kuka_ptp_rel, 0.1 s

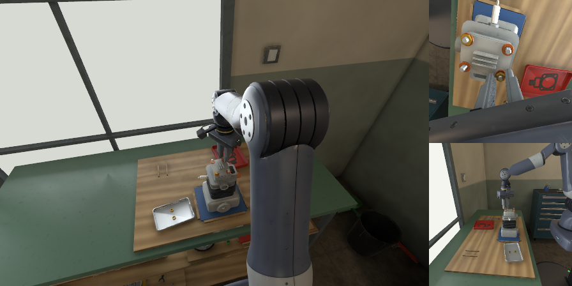R joints 3 32 79 0 70 56, 528 -27 235, -1 0 -100, 85 52 -1, 18. Torso joints 543. Base. Camera 23 133 757, 73 -18 -65, -24 -97 0

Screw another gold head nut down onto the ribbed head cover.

PTP_REL {A1 -0.06, A2 -0.01, A3 -0.24, A4 -0.11, A5 0.17, A6 -12.90}
GRIP(27.0)
